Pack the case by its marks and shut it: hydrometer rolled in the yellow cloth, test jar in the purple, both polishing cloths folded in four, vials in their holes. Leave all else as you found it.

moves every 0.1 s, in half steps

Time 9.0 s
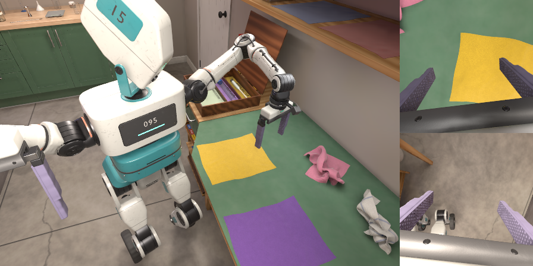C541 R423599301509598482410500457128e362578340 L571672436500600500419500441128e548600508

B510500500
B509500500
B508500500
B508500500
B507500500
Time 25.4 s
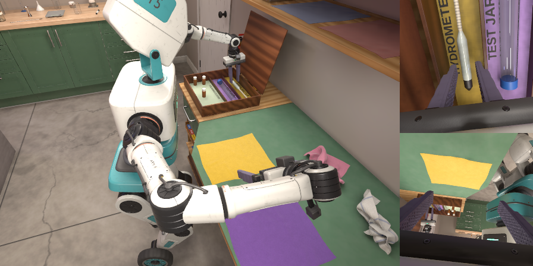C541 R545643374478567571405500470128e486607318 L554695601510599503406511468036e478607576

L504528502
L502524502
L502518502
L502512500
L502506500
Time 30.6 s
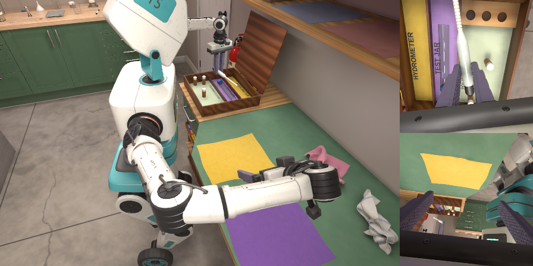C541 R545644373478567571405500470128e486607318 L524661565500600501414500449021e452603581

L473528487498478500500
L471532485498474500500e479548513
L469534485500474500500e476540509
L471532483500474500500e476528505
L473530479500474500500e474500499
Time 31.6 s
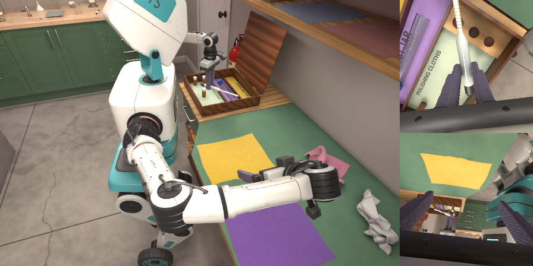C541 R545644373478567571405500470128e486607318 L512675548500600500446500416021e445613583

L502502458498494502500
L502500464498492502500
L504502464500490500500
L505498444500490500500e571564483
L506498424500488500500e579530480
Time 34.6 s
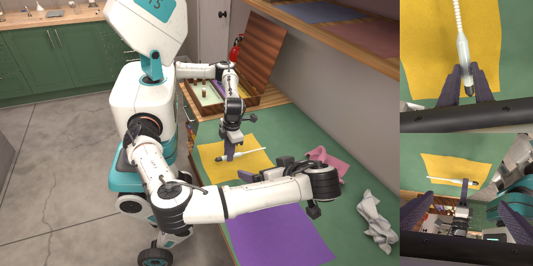C541 R545644373478567571405500470128e486607318 L528690428500600500530500405021e527627503

L503526478
L501512488
L500504496
hold
hold
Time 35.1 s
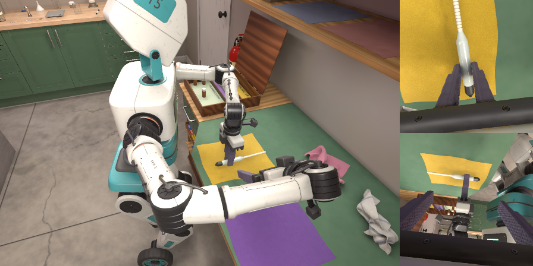C541 R545643374478567571405500470128e486608318 L529694425500600499532500405021e526629500

hold
L500502500
L500508500
L500512500
L498510500
L498510500
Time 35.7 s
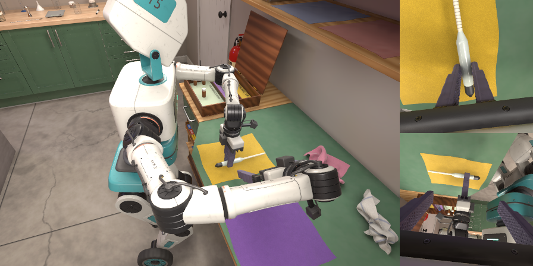C541 R545644374478567571405500470128e486608318 L529696425500600499532499405021e526630500

L500512500
L500512502
L498510500
L498510500
L498510500502500498500e500496496
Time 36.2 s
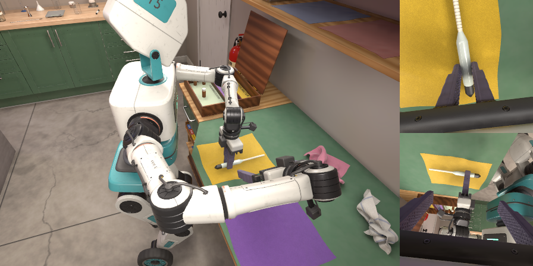C541 R545643374478567571405500470128e486608318 L528699425500600499532499405021e526632500

L500510500
L500510500500500500500
L500510500
L500506500
L500502500
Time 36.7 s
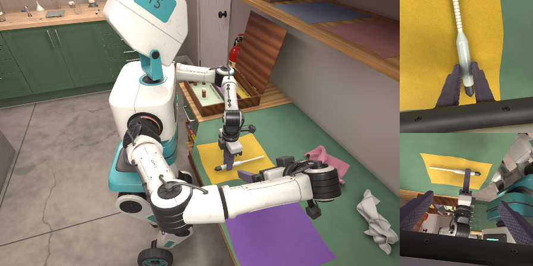C541 R545644374478567571405500470128e486607318 L528701425500600500532500405021e526632500

hold
hold
L500500500500500500513
hold
hold
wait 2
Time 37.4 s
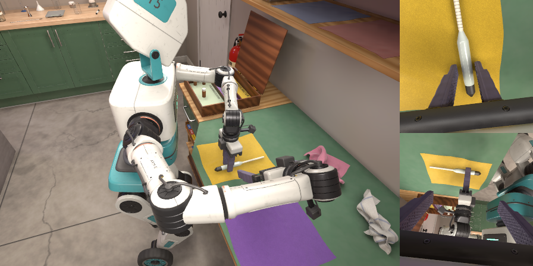C541 R545643374478567571405500470128e486607318 L528702425500600500532500405034e526632500

L500498500
L500490500
L502480500
L506472500
L510470498500498502497
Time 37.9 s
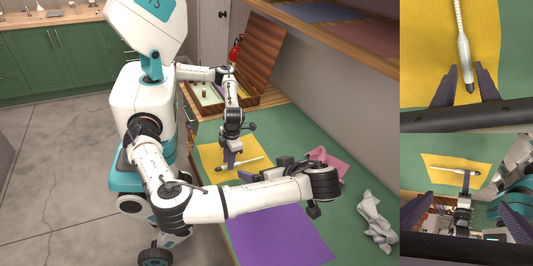C541 R545643374478567571405500470128e486607318 L529698425500600500532500405034e526630500

L520478491
L531488485
L539498480
L541502478500500498500
L543504478500500498497
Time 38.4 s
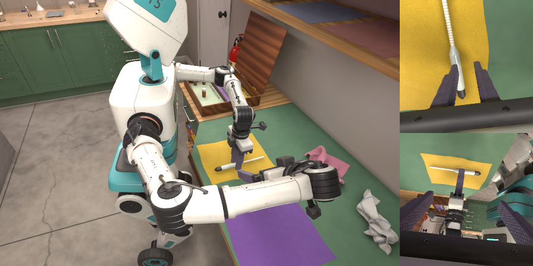C541 R545644374478567571405500470128e486607318 L536695421499600500532501405031e526629495

L543504480
L539506480500500498497
L533510482
L522520489
L512526495
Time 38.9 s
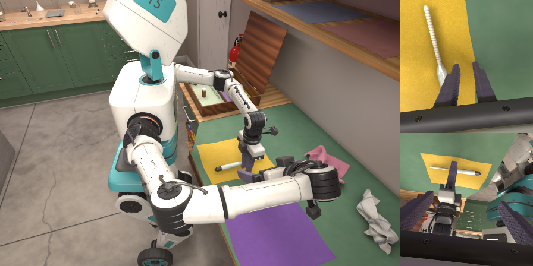C541 R545644373478567571405500470128e486607318 L547697416500600501532501405025e524630487

L504524498
L502518498
hold
L500502500
hold
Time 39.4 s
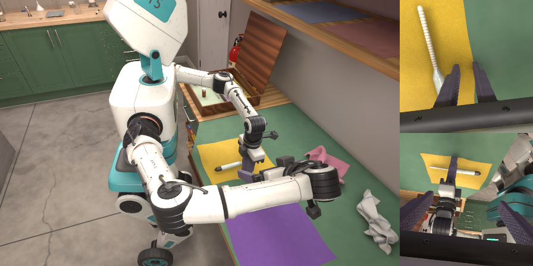C541 R545643374478567571405500470128e486607318 L547701416500600500532500405025e524632487

L500500502
L500502502
L500506502
L500510502
L500510500
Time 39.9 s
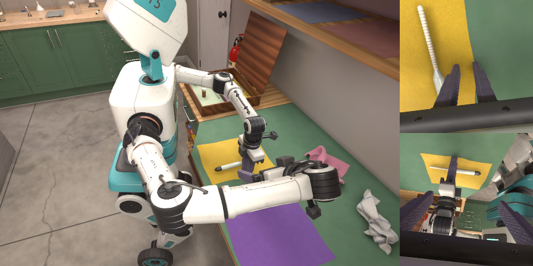C541 R545644374478567571405500470128e486607318 L547702416500600500532500405025e524633487

L498508500500500500497
L498508500500500502496
L498508500500500502504
hold
L498508502500500500504
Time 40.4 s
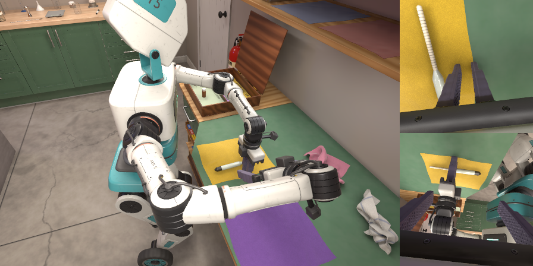C541 R545643374478567571405500470128e486607318 L547702416500600500532500405020e524633487

L498506504
L498506506502500502504
L496508506
L496508506500500500505
L496508508
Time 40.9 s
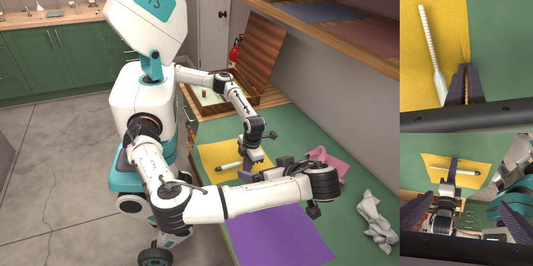C541 R545643373478567571405500470128e486607318 L547702416501600499532499405005e524633489

L496508508502500502490
L496508510
L496508510
L496508510
L496508510
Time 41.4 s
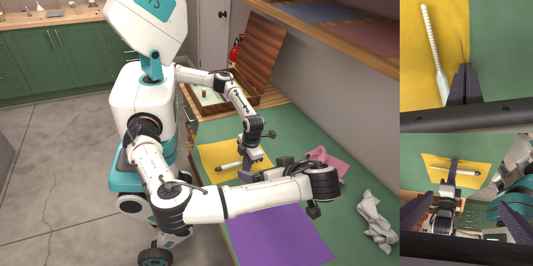C541 R545643373478567571405500470128e486607318 L547702418500600499532499405002e525634490

hold
hold
hold
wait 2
L498496504
L496492508
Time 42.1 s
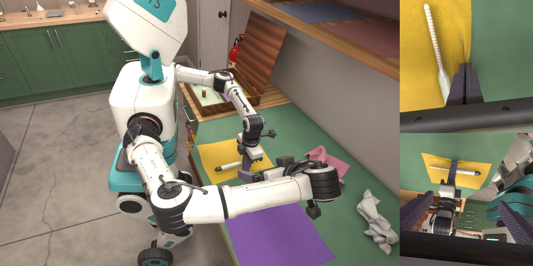C541 R545644374478567571405500470128e486607318 L546702419500600500532500405002e525633490

L496484506502502500500
L496476508
L497472512
L497474516
L495478520
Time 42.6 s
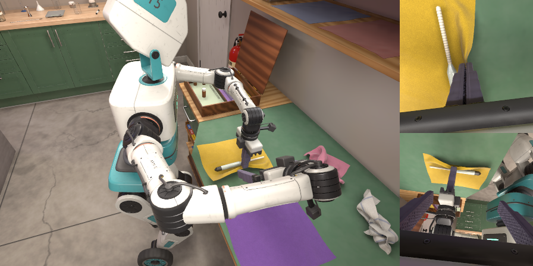C541 R545643374478567571405500470128e486607318 L545696422500600501532501405002e525631493

L491482522
L491488526
L491492528
L491498530
L489504529
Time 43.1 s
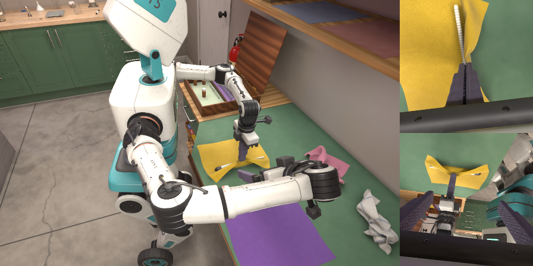C541 R545643374478567571405500470128e486607318 L543693429500600501532500405002e526630502

L491508524
L493510520
L495510514
L496508508
L498504506
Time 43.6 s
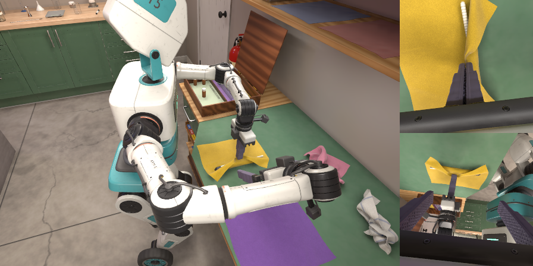C541 R545643374478567571405500470128e486607318 L541695434500600501532501405002e527631507

L500502502
hold
hold
hold
L504494492
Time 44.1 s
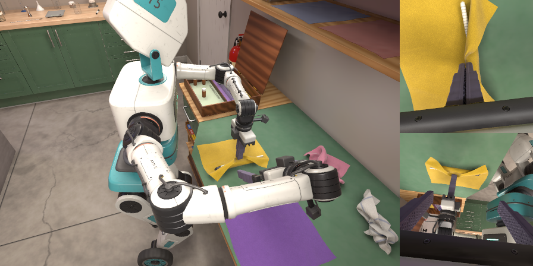C541 R545643374478567571405500470128e486607318 L541696434500600501532501405002e527631507

L505490484
L509490476e499488478
L511492467498500500500e499486472
L512498463e498494462
Re500500500 L512504459
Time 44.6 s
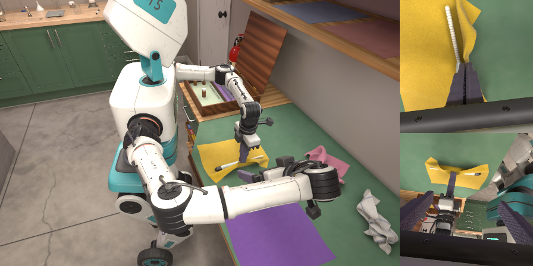C541 R545644374478567571405500470128e486608319 L544694425500600500532500405002e526629499

L512514461
L511522467
L509530476
L507526482
L503520488
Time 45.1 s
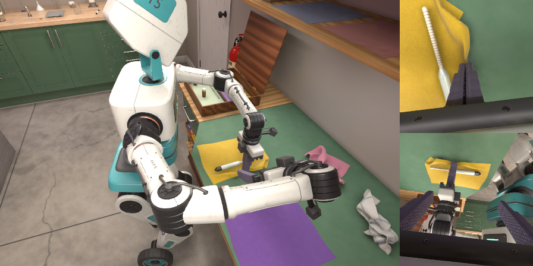C541 R545644374478567571405500470128e486607318 L546700418500600500532500405002e525631490

L502516492500500500520
hold
hold
L500500500
hold
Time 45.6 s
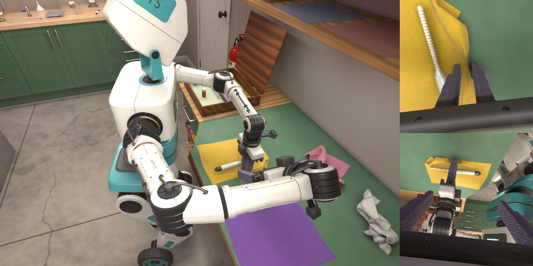C541 R545643374478567571405500470128e486607318 L547702417500600500532500405022e524633489

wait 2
L502500494
L504500490
hold
L502498498
L504488502
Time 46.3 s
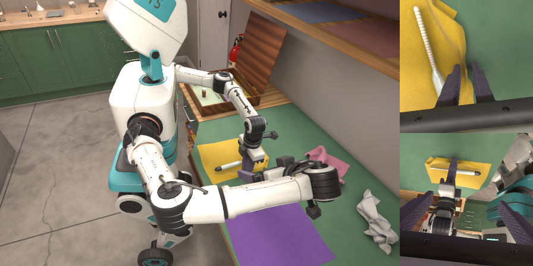C541 R545643374478567571405500470128e486607318 L547701416500600500532500405022e524633487

L510476504
L518470505
L526468509
L535478514500500498500
L547490520502500496500
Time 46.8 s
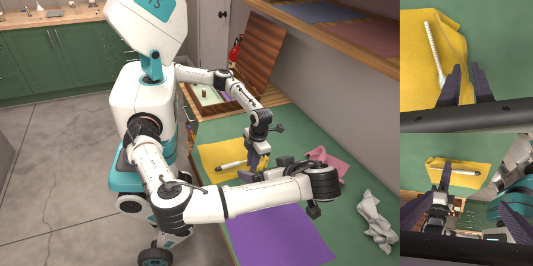C541 R545643374478567571405500470128e486607318 L553695418500600500532500405022e524629488

L553496522502500496500
L553500522502500496500
L555500521500500494500
L555500521502500494500
L549500520
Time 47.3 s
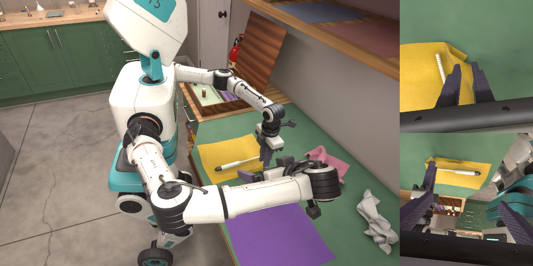C541 R545643374478567571405500470128e486607318 L568694425504600502532500405022e524628486

L541500516502500496500
L531500513
L522500509
L512500503
L504500502500500498500
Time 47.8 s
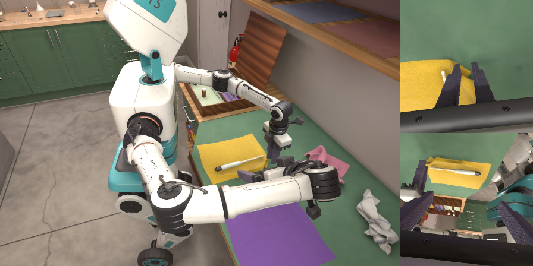C541 R545644374478567571405500470128e486607318 L576694428506600502532500405022e523628483

L500500500
hold
R500502500500500500495
R496508502498494496500 L500502500500502500500
R490514506496488490486 L498502500500506500500
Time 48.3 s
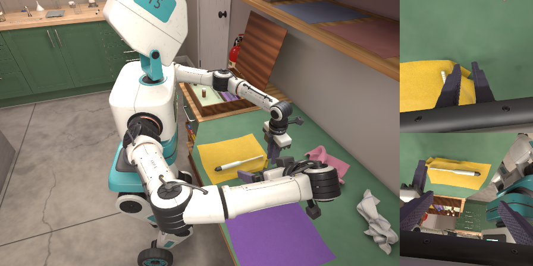C541 R545644374478567571405500470128e486607318 L576694428507600502532500405022e523628484

R484522511493484486500 L498502500500510500500
R482528511491482484475 L500500500500512500500
R481530513491478482500 L500500500500514500500
R481532515491476480489 L498502500500514500500
R479534515491476478500 L498502500500516500500
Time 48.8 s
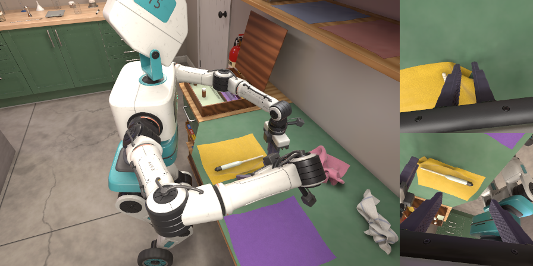C541 R540652377476576560414512451092e484609317 L575695428507600502520500402022e524628485

R479534513491476478489 L500502500500516500500
R481534513491476480500 L498502498500514500500
R481534513489476480490 L498502498500514500500
R481534515489476478500 L500502500500516500500e502494502
R481532515491476478489 L500502500500516500500
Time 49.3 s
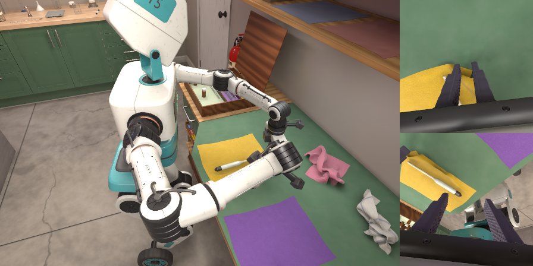C541 R534661381480586547431522431071e481611315 L575695427507600501505500400022e524628486

R481532515491476480500 L498500500500514500500
R481532515491476480490e492498498 L498502500500514502500
R481532517489476480500 L500502500500516500500
R481530519489476482496 L498502500500516500500
R481532521489474486500 L498502500500514500500
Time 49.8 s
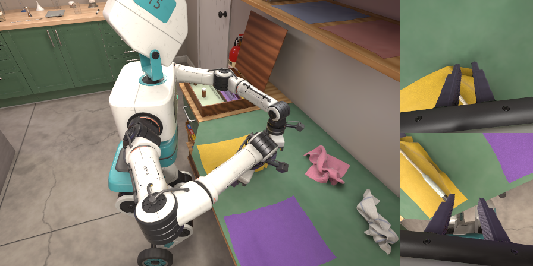C541 R529670385487593535454526415046e479611315 L575695427507600500490500400022e524629487

R479532523489472488495 L498502500498514500500
R477532525488470491500 L500502500498514500500
R477532527488470491496 L500502500500516500500
R479532529490470490500 L498502500500516500500
R479532529490472490495 L498502500500514500500
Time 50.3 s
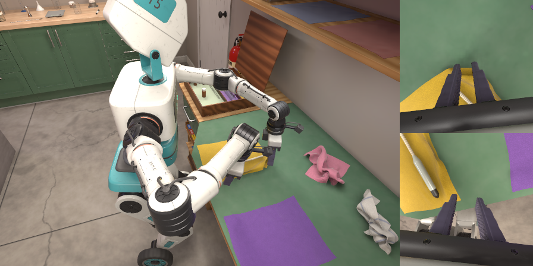C541 R523679393489597521482519403037e486608318 L574696427507600498476500403022e525629489

R479532529488472491500 L500502500500514500500
R479532527488470491496e539476528 L500502500500516500500
R481530527489470488500 L498502500500516500500
R481528527489472488495 L498502500500514500500
R483528525488472491500 L500502500500514500500
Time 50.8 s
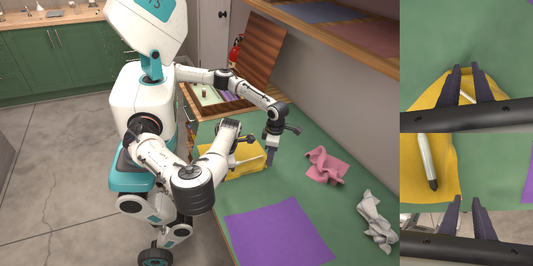C541 R518687399494599508508509401023e497603326 L574697427506600497464500407022e525630490

R485530523490472490500 L500502500500514500500
R485538525492478492500 L500508500500510500500
R485544525496484496500 L498516500
R489542519498488500500e533506530 L498520500500502500500
R495532512500492500500e521506517 L500516500
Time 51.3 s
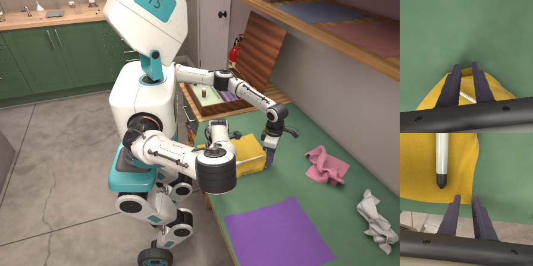C541 R514698406500600499530500405023e509602338 L574700427506600497456500410022e525631490

R498516506e510506508 L500508500
Re502502500
R500500500 L500500500
hold
R500502500
R500506500 L498506500
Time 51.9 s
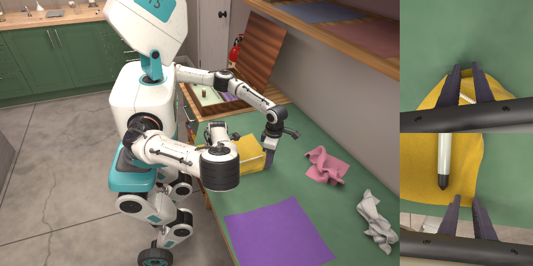C541 R513701407500600500532500405023e510603339 L574701427506600497455500410022e525632490

R498510502 L498514500
L500514502
R500500500 L500508500
hold
R502502500500500500493 L500508500500500500494
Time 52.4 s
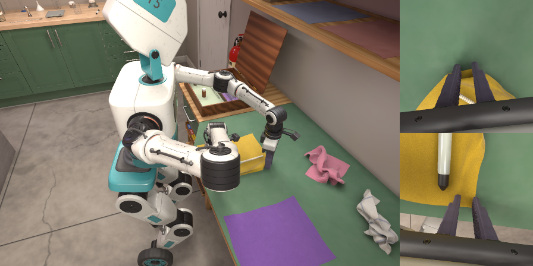C541 R513702407500600500532500405023e511603339 L573702427506600497456500410022e525633490

L500506500
hold
R500500500
hold
R500502500
R500502500502500500495 L500506500500500500494
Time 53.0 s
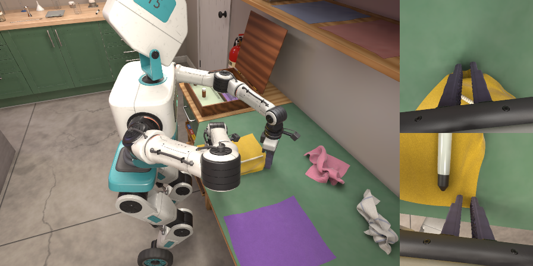C541 R513702407500600500532500405016e511603339 L573702428506600497456500410016e525633490

R500502502
R498502504500500500497 L498506500500500500497
R498502506
R498502504500500500495 L498506500500500502495
R498502504
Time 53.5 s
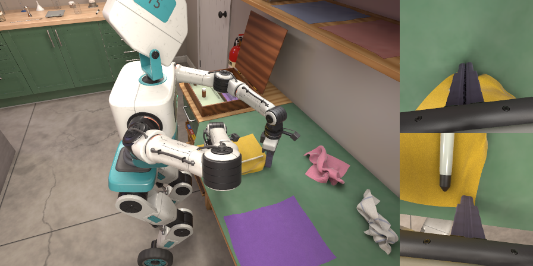C541 R513703408500600500532500405000e512604340 L573702428506600497456500410002e525633490

R498502504
R498502506
R498502506
hold
R500504502
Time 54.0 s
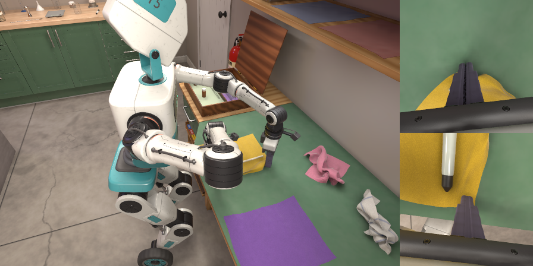C541 R512703409500600500532500405000e512604341 L573702428506600497456500410002e525633490

R500504502
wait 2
R500498504
R498494506500498502530
R498494506
R500496506
R500498504
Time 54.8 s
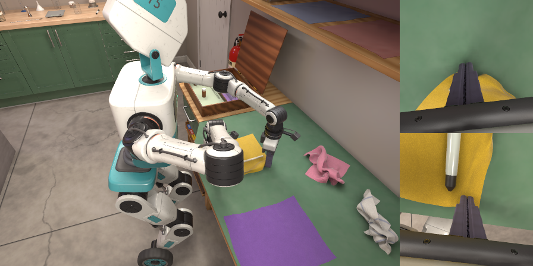C541 R512702410500600500532500405012e513603342 L573702428506600497456500410002e525633490

R500500504
R500502502
hold
R500502500
hold
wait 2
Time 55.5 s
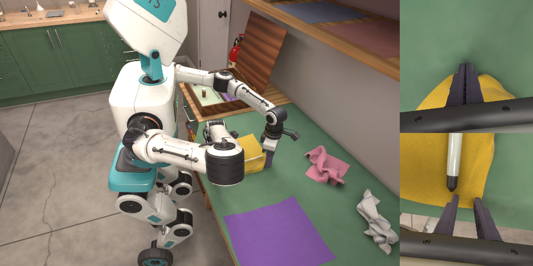C541 R512702411499600500532500405030e514603343 L573702428506600497456500410002e525633490

R500504500
R500508500
R500510500
R502508500
hold
hold
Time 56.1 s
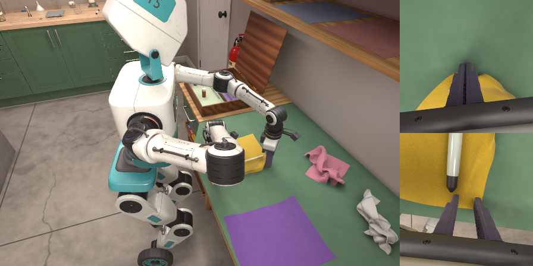C541 R512703411500600500532500405030e514604343 L573702428506600497456500410002e525633490

R502506498502500500496
hold
R500506500500500500500
hold
R500506500
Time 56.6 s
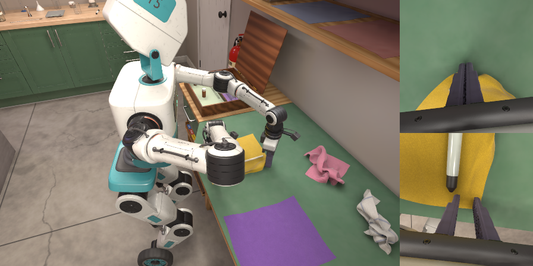C541 R512703411500600500532500405027e514604343 L573702428506600497456500410002e525633490

hold
R500504500500500500496
hold
hold
R500506500
R500506500500502502495
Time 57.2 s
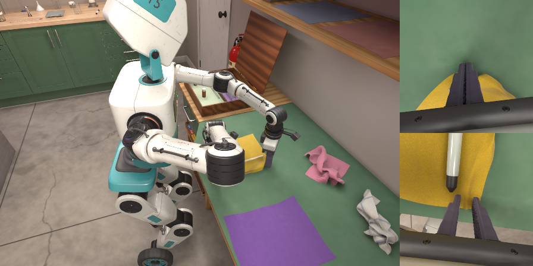C541 R512703411500600500533500405023e514604343 L573702428506600497456500410002e525633490

hold
R500504500500500500500
hold
R500506502502500500496
hold
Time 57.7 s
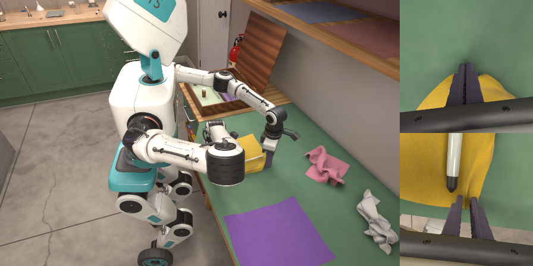C541 R512703411500600500532500405015e514604343 L573702428506600497456500410002e525633490

hold
hold
R500506502500500500496
hold
hold
hold
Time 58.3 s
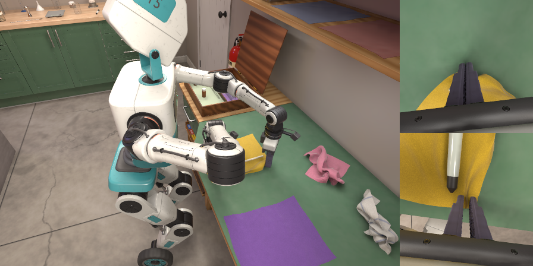C541 R512703411500600500532500405012e514604343 L573702428506600497456500410002e525633490

R498504502502500502497
hold
R498506500500500500500
hold
R498506502500500502497
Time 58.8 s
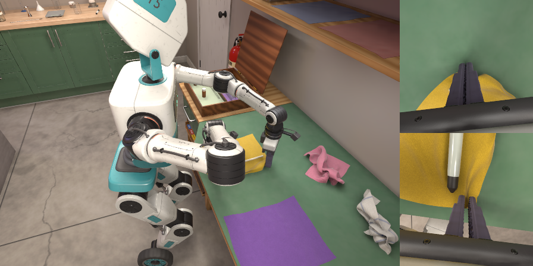C541 R512703411500600500532500405009e514604343 L573702428506600497456500410002e525633490

hold
hold
hold
hold
R498506500500500500490
hold
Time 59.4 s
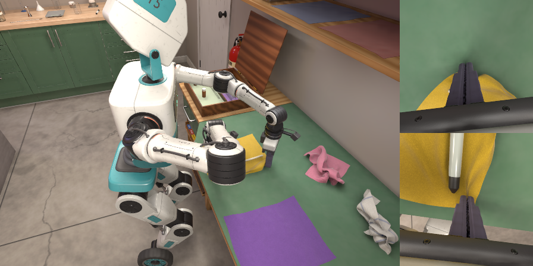C541 R512703412500600500532500405002e514604344 L573702428506600497456500410002e525633490

R498506500
hold
hold
R498506502
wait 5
R498504502 L504506502500486500500
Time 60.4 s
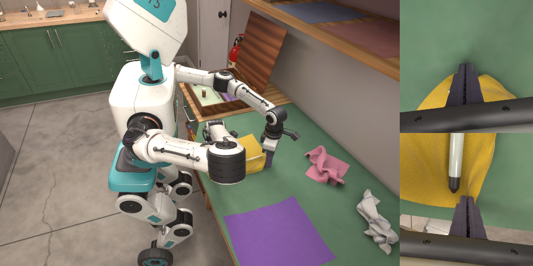C541 R512703412500600499532499405002e515604344 L573702428506600497457500410002e525633490

L508504506500470498500
R498502500 L512502507500466498500
L512502509500466498500
R498500502 L512500509500464498500
R498500502502502500500 L512500509500464498500
